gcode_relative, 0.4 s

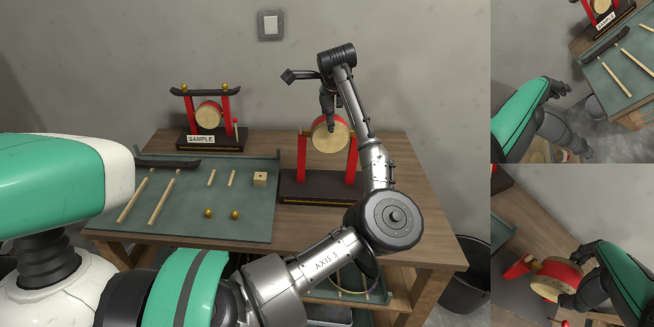R 639 -413 1027, -1 -13 -99, 100 1 -1, 52, tips 15 11 125, 24 79 126, 6 79 126, -10 42 56, -22 42 51. L 379 302 1032, 0 0 -100, -100 0 0, 96, tips 15 12 123, 21 -106 124, 4 -106 125, -12 -107 122, -28 -104 102. Base. Camera -79 -332 1436, 78 17 -61, 15 -98 -9

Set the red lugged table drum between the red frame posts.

T1 G91 G1 X0.8 Y-0.4 Z-10.7 A0.0 B0.0 C0.0 S37.5
